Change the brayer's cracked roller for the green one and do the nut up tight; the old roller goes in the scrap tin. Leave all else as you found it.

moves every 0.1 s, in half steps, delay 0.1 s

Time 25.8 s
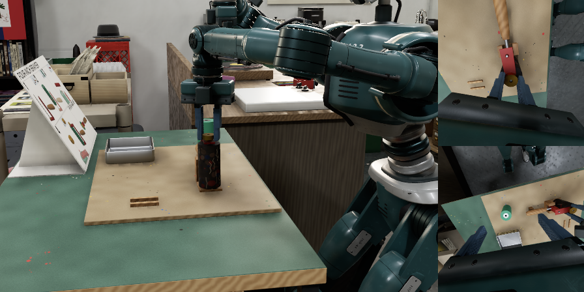C515 R507538608500600500515500401110e523517674 L497576547500600500600500496026e539522484

L502498501499392497500
L502498501499392497500
L502498501499392497500e505480503
L502498501501392498500
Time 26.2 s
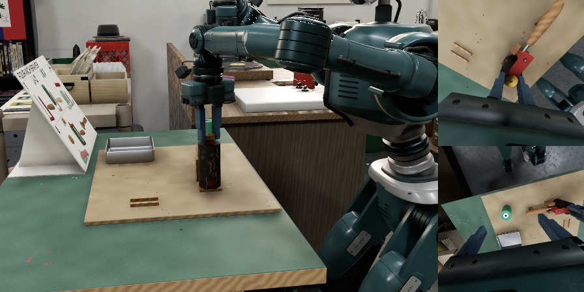C515 R507538608500600500515500401110e523517674 L497576547500600500573501568026e539519485

L502498501501392498500
L502498501501390498500
L500498500501392498500
L500498500501392498500
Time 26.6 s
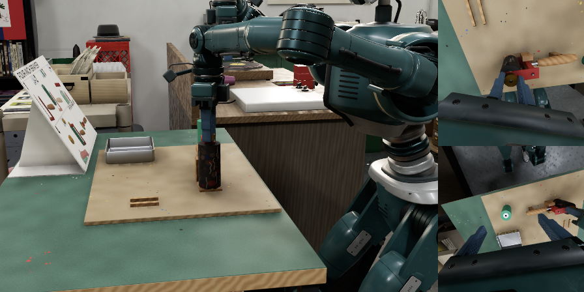C515 R507538608500600500515500401110e523517674 L497576547500600500503500600026e540516485

L500498500501392498500e506478506
L502498501498392499500
L502498501498392499500
L500498500499392497500
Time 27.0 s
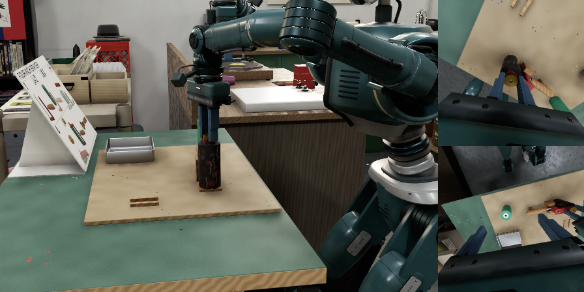C515 R507538608500600500515500401110e523517674 L497576547500600500432500573026e541511487

L500498500499392497500
L500498500499390497500
L503498499498390499500
L503498499498416499500
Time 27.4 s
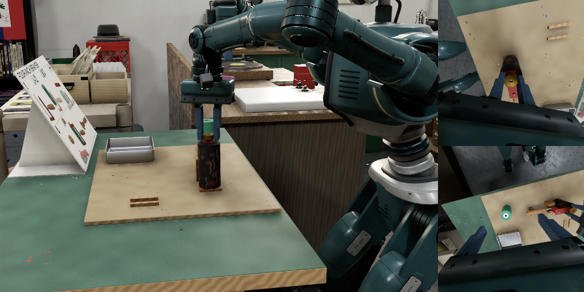C515 R507538608500600500515500401110e523517674 L497576547500600500400500503026e542507488

L503498499501458498500
L500498500501488498500
hold
hold
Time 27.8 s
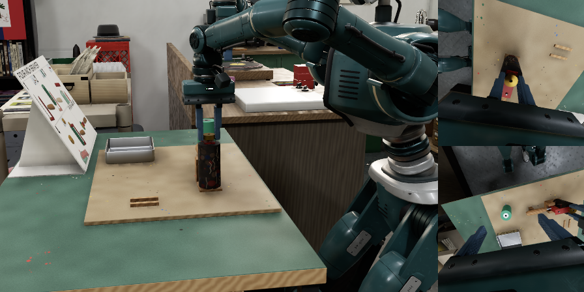C515 R507538608500600500515500401110e523517674 L497576547500600500401500484026e542507489

hold
L502498501501500498514
L502498501501500498510
hold
hold
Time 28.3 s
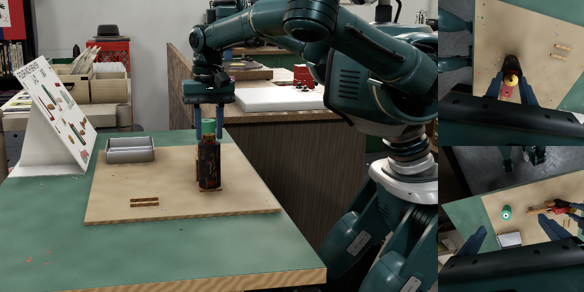C515 R507538608500600500515500401110e523517674 L497576547500600500401500484036e542507489

L501502498500508500500
L500500500500544500500
L500500500500584500500
L498500499499604502500e494516494
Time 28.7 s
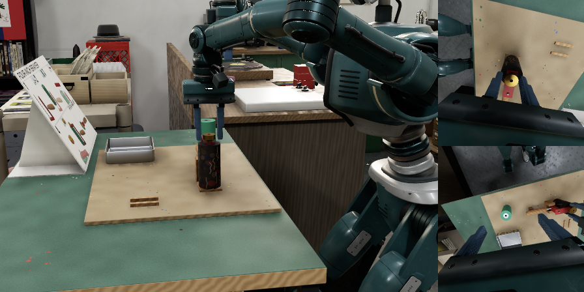C515 R507538608500600500515500401110e523517674 L497576547501600500400501505036e542509488

L500502500501608503500
L500500500502608501500
L500500500500608500500
L500500500500608500500
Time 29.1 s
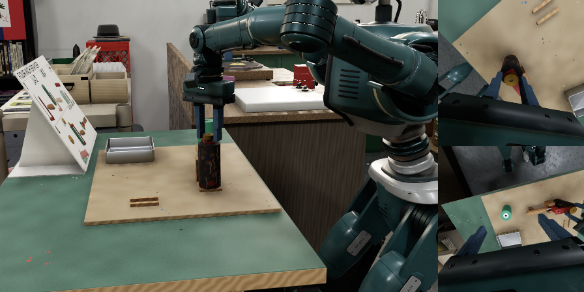C515 R507538608500600500515500401110e523517674 L497576547500600500433500574036e541513486

L502500501502608501500e498512496
L500500500502608501500
L500500500502608501500
L500500500500608500500
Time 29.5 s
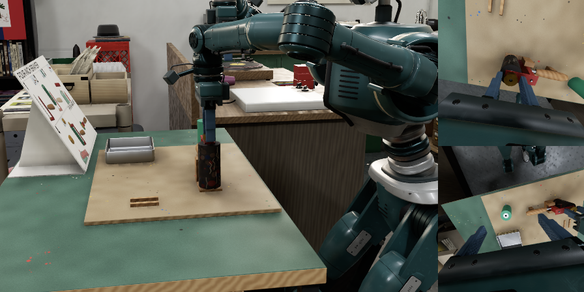C515 R507538608500600500515500401110e523517674 L497576547500600500505500600036e540516485

L500500500499608502500
L500500500502608501500
L500500500502608501500e498512496
L500500500502608501500
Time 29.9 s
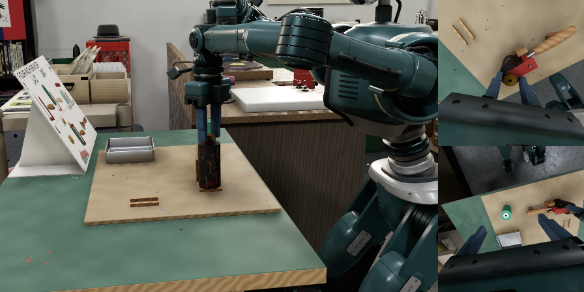C515 R507538608500600500515500401110e523517674 L497576547500600500574500567036e539520485

L500500500502608501500
L500502500500608500500
L500500500500608500500
L499500502502608501500e497508501
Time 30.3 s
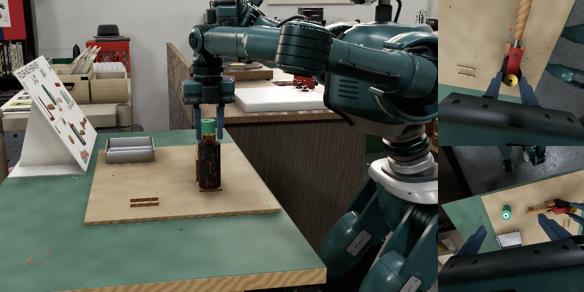C515 R507538608500600500515500401110e523517674 L497576547500600500600500495036e538523484

L500500500502608501500
L500500500501608503500
L500500500500608500500
L500500500500608500500
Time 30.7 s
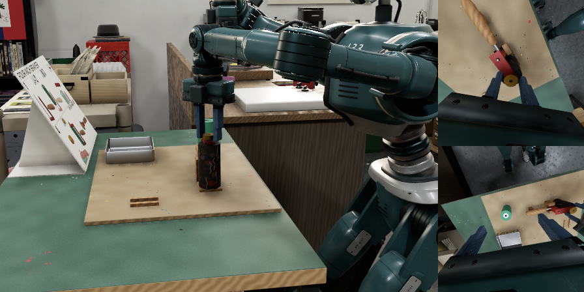C515 R507538608500600500515500401110e523517674 L497576547500600500567500426036e538525484

L500500500500608500500e501504498
L500500500502608501500
L500500500502608501500
L500500500500608500500
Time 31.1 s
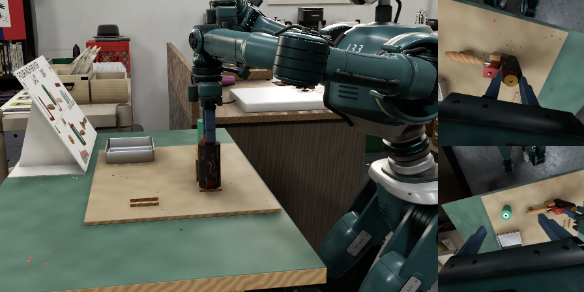C515 R507538608500600500515500401110e523517674 L497576547500600500495500400036e538527484

L500500500500602500500
L500500500500564500500
hold
L500500500500504500500
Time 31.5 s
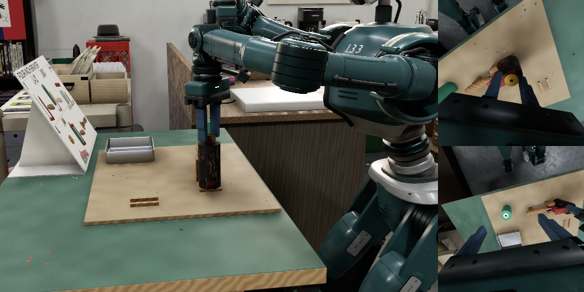C515 R507538608500600500515500401110e523517674 L497576547501600500441500419036e537528484

hold
hold
L500502500500500500480
hold
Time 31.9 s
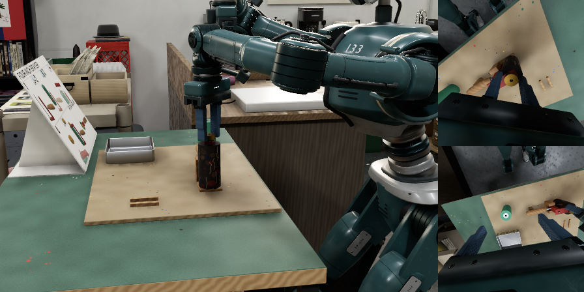C515 R507538608500600500515500401110e523517674 L497576547501600500440500420033e537529484

hold
L502500501
L502500501500492500500
L502500501500456500500
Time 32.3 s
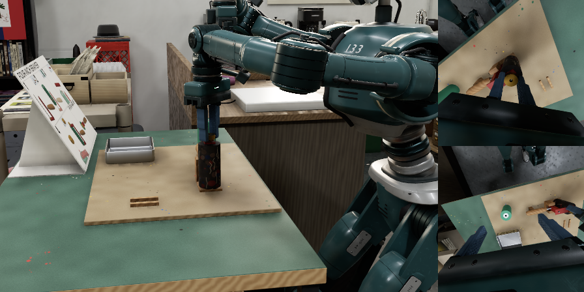C515 R507538608500600500515500401110e523517674 L497576547500600500442500418027e537529484

L500500500500416500500e503486499
L500500500498396499500
L500500500498392499500
L502500501498392499500
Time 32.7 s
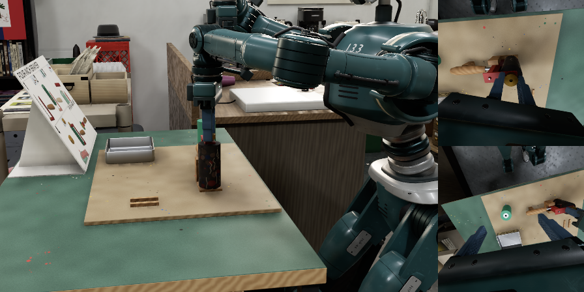C515 R507538608500600500515500401110e523517674 L497576547500600500506500400027e538526484

L502500501498392499500
L500500500498392499500
L500500500499392497500
L500500500499392497500e503482502
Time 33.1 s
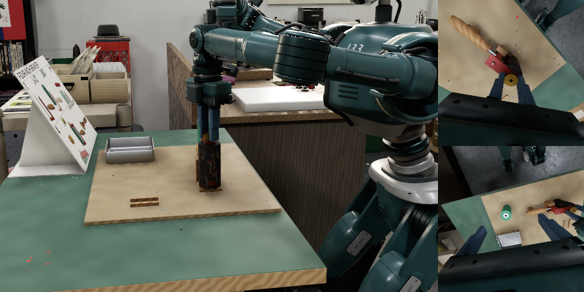C515 R507538608500600500515500401110e523517674 L497576547500600500575500434027e538525484

L502500501498392499500
L502500501498392499500
L502500501499390497500
L502500501499390497500
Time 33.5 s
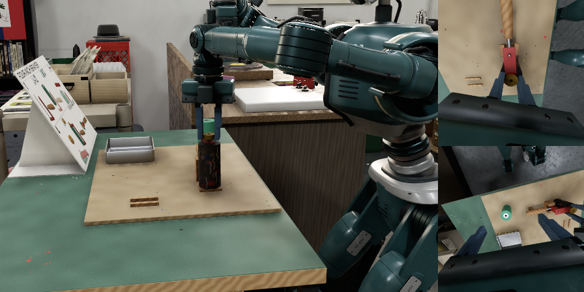C515 R507538608500600500515500401110e523517674 L497576547499600500600501507027e539521484

L502500501499392497500
L502500501499392497500
L502500501499392497500e504480505
L500498500501392498500
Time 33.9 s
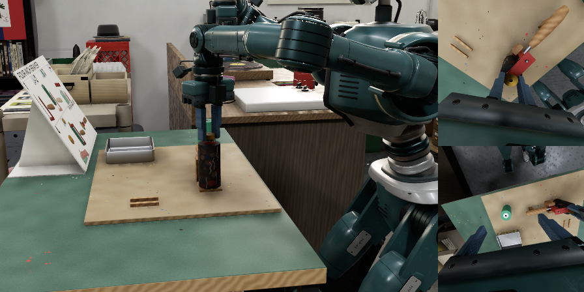C515 R507538608500600500515500401110e523517674 L497576547499600500566501575027e539518485

L500498500501392498500
L500498500501392498500
L502498501501390498500
L502498501501390498500
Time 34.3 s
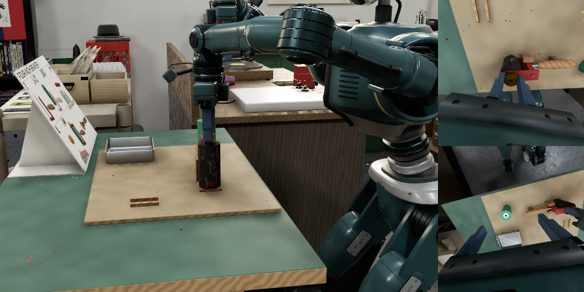C515 R507538608500600500515500401110e523517674 L497576547500600500493500600027e540515485

L500498500501392498500
L500498500499392497500e505476507
L500498500499392497500
L500498500498392499500
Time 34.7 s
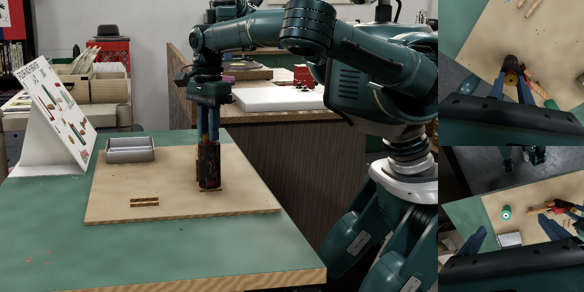C515 R507538608500600500515500401110e523517674 L497576547500600500425500566027e541511487

L500498500498392499500
L500498500498390499500
L501498498498398499500
L501498498499434497500
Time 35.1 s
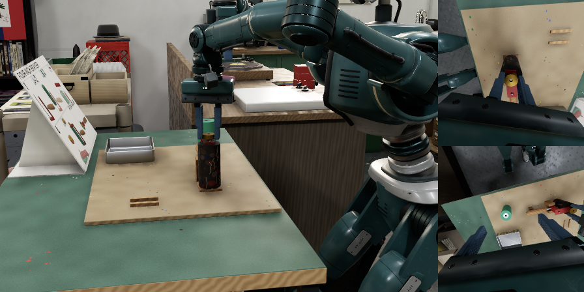C515 R507538608500600500515500401110e523517674 L497576547500600500400500495027e542507488

hold
hold
L503498499500500500500
hold
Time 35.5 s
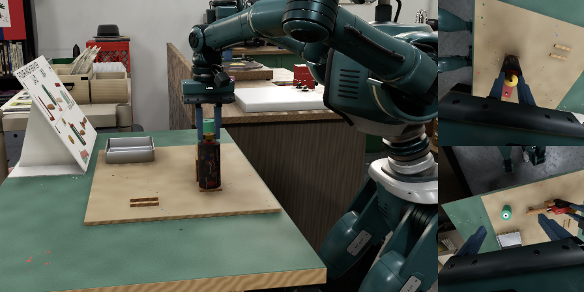C515 R507538608500600500515500401110e523517674 L497576547500600500401500484027e542507488

hold
L500498500499500497514
L500498500499500497509
hold
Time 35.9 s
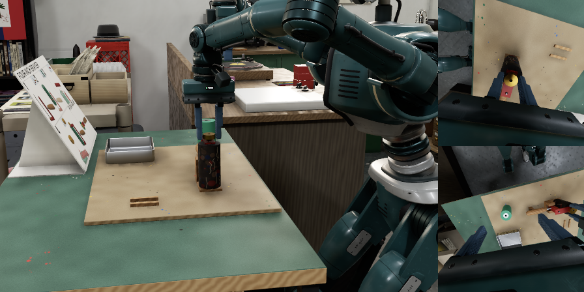C515 R507538608500600500515500401110e523517674 L497575547500600500401500484036e542507489

hold
L500500500500508500500
L500500500502544501500
L501500498502584501500
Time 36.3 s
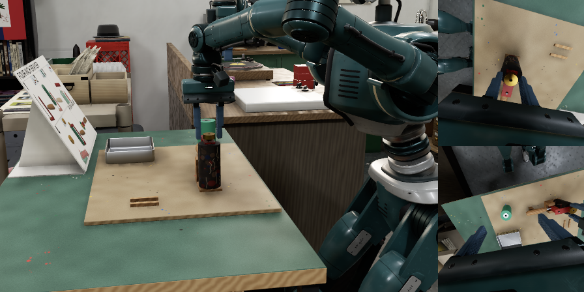C515 R507538608500600500515500401110e523517674 L497575547500600500400500496036e542507488

L500502500500604500500e497516494
L500502500500608500500
L500500500502608501500
L500500500502608501500
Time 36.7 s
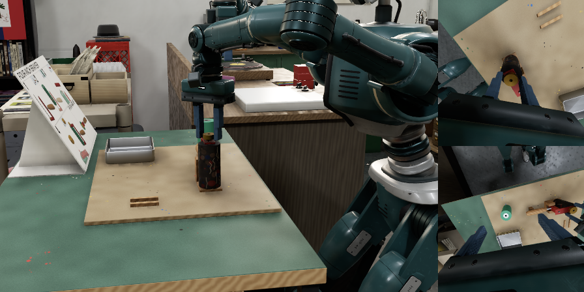C515 R507538608500600500515500401110e523517674 L497575547501600500426500567036e541512487

L500500500501608503500
L501500503501608503500
L500500500500610500500e497512498
L500500500500608500500
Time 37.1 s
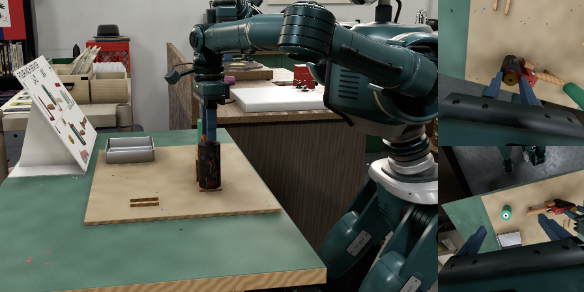C515 R507538608500600500515500401110e523517674 L497575547500600500495500600036e540515485

L500500500500608500500
L500500500502608501500
L500500500502608501500
L500500500502608501500
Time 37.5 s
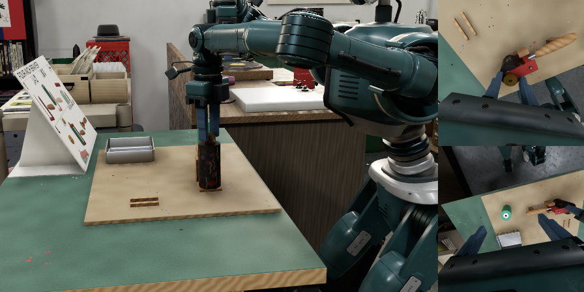C515 R507538608500600500515500401110e523517674 L497575547500600500567500574036e539519485

L500500500500610500500e498508499
L500500500500608500500
L500500500502608501500
L500502500502608501500
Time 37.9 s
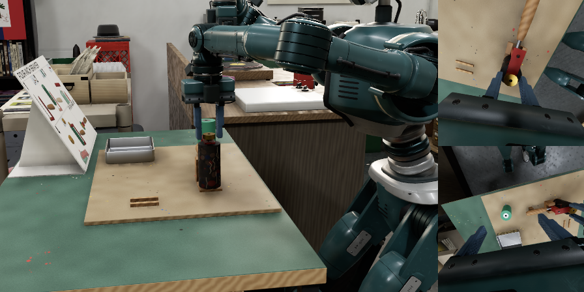C515 R507538608500600500515500401110e523517674 L497575547500600500600500505036e538522484

L500500500502608501500
L502500501500608500500e497508501
L500500500499608502500
L500500500502610501500
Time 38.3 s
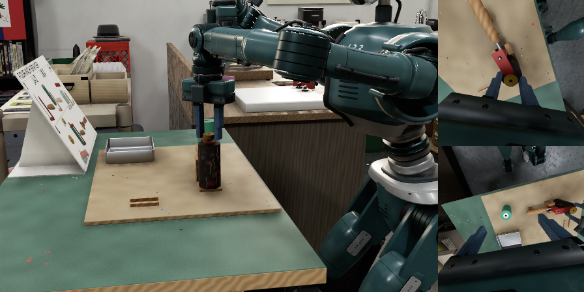C515 R507538608500600500515500401110e523517674 L497575547500600500574500433036e538524484

L500500500502610501500
L498500499500608500500
L500500500500608500500e499502502
L502500501500608500500
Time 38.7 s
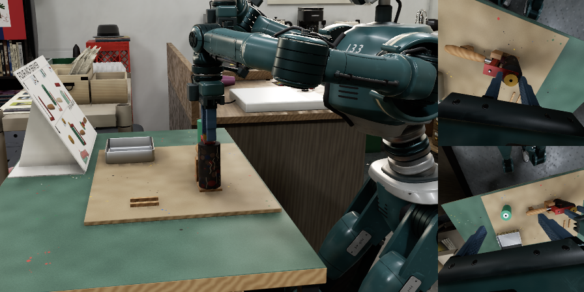C515 R507538608500600500515500401110e523517674 L497575547500600500504500400036e537526484

L500500500502608501500
L500500500502602501500
L500500500500566500500
hold
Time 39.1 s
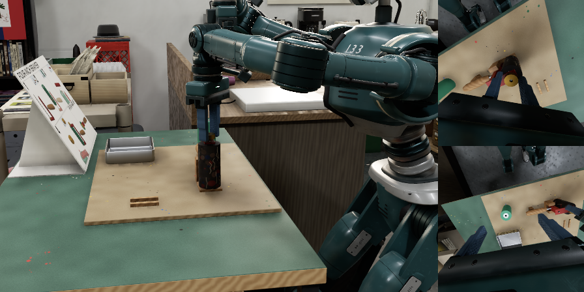C515 R507538608500600500515500401110e523517674 L497575547500600500441500419036e537528484

hold
hold
L500502500500500500480
hold
L500500500
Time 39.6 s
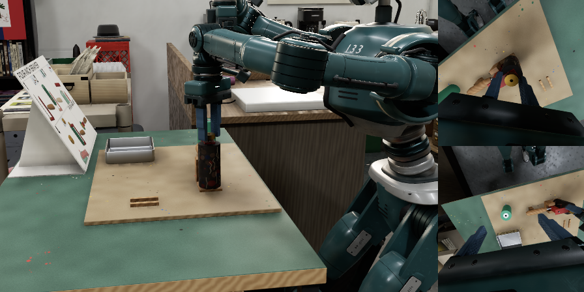C515 R507538608500600500515500401110e523517673 L497575547500600500440500420028e537528484

hold
L500500500500492500500
L500500500500456500500
L500500500500416500500
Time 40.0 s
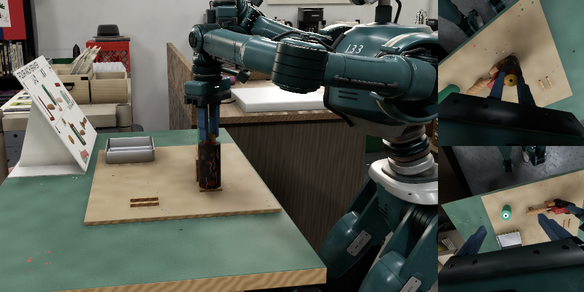C515 R507538608500600500515500401110e523517674 L497575547500600500445500417026e537528484

L500500500500396500500
L500500500498394499500e502484501
L500500500498392499500
L502500501498392499500
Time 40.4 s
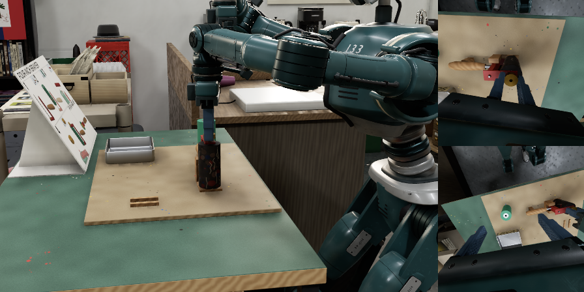C515 R507538608500600500515500401110e523517674 L497575547500600500515500401026e538526484

L502500501498392499500
L502500501499392497500
L502500501499392497500
L500500500499390497500e502484504
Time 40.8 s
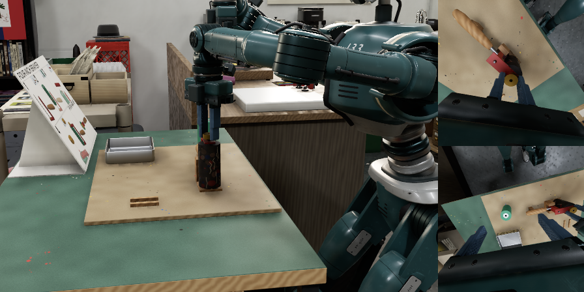C515 R507538608500600500515500401110e523517674 L497575547499600500581501441026e538524484

L502500501499390497500
L502500501499390497500
L502500501499392497500
L502500501499392497500
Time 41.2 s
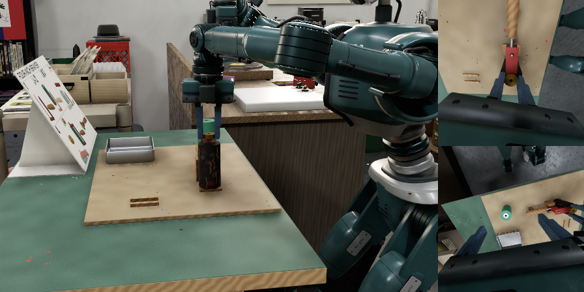C515 R507538608500600500515500401110e523517674 L497575547499600500599501516026e539521484

L502500501499392497500e502484504
L502500501499390497500
L500500500501390498500
L500498500501392498500
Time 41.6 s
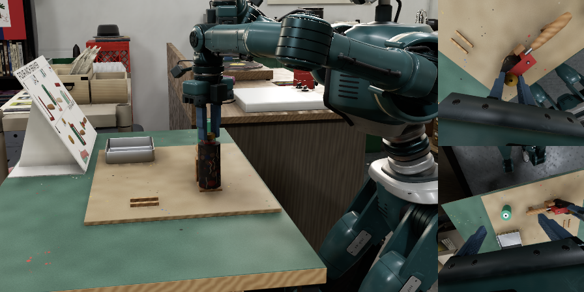C515 R507538608500600500515500401110e523517674 L497575547499600499558501581026e539518485

L500498500501392498500e504480505
L500498500501392498500
L502498501501392498500
L500498500501392498500
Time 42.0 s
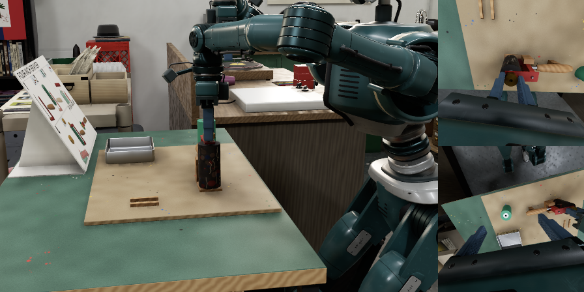C515 R507538608500600500515500401110e523517674 L497575547500600500484500599026e540514486

L500498500499390497500
L500498500499390497500
L500498500498392499500e507476508
L502498501498392499500
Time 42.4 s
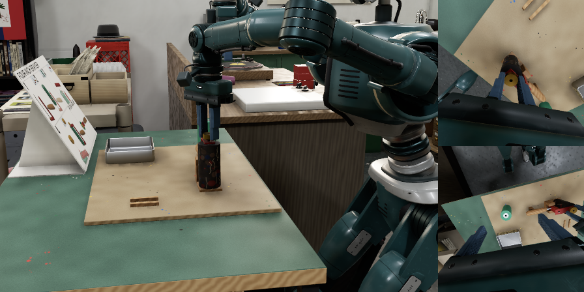C515 R507538608500600500515500401110e523517674 L497575547500600500419500558026e541510487

L502498501498392499500
L501498498499398497500
L501498498501436498500
L503498499501476498500
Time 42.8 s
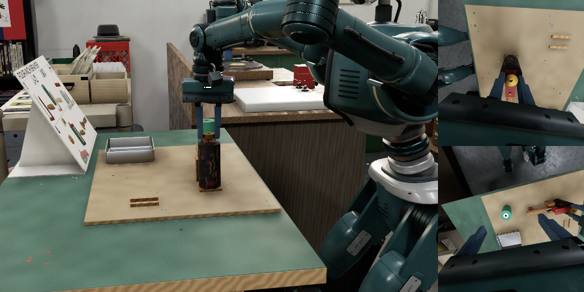C515 R507538608500600500515500401110e523517674 L497575547500600500401500488026e542507488

hold
hold
L500498500499500497515
L500498500499500497510
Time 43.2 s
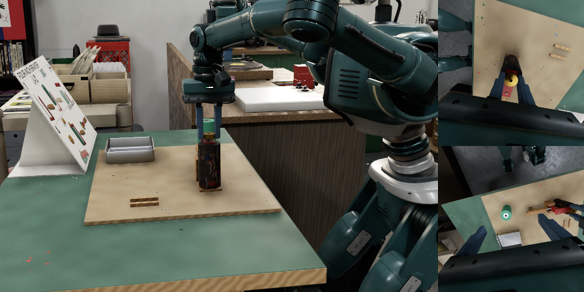C515 R507538608500600500515500401110e523517674 L497575547499600500401499484026e542507488

hold
hold
L500502500500508500500
L500500500502542501500
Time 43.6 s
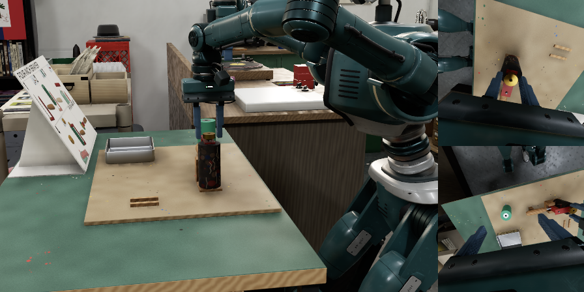C515 R507538608500600500515500401110e523517674 L497575547501600500401500485036e542507489

L500500500502580501500
L500500500502600501500
L500502500500604500500e496514495
L500500500500604500500
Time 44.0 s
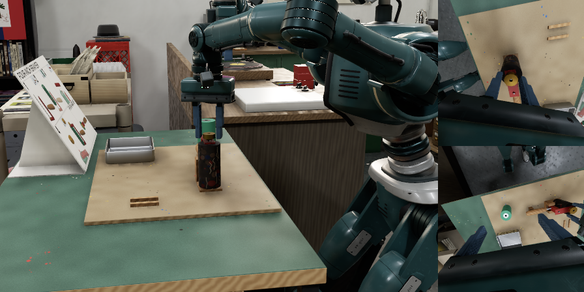C515 R507538608500600500515500401110e523517674 L497575547500600500408500540036e541510487

L502500501499606502500
L500500500501604503500
L500502500502604501500
L500500500500604500500
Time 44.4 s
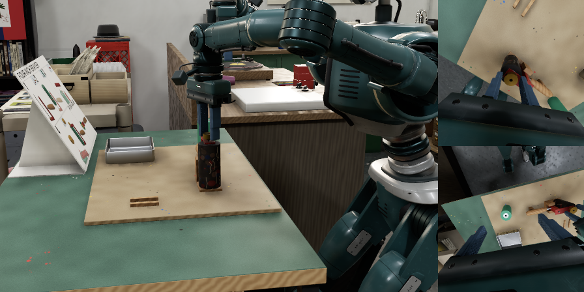C515 R507538608500600500515500401110e523517674 L497575547500600500462500592036e540514486

L500500500500604500500
L500500500502604501500e498512496
L500502500502604501500
L500500500502604501500
